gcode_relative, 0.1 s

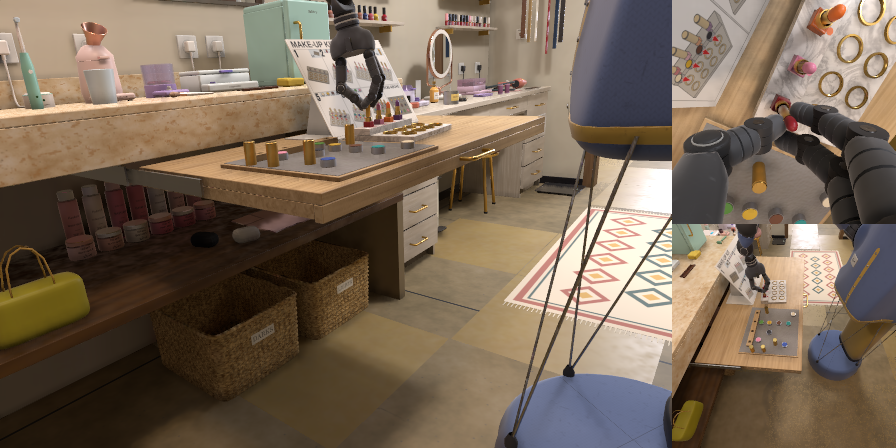R 645 -138 914, -17 -7 -98, -95 -24 18, 0, tips 0 -9 175, 15 15 178, -15 1 174. Base. Camera 164 985 987, 44 -84 -31, -89 -44 -7

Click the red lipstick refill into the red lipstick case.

G91 G1 X-0.3 Y0.2 Z-3.8
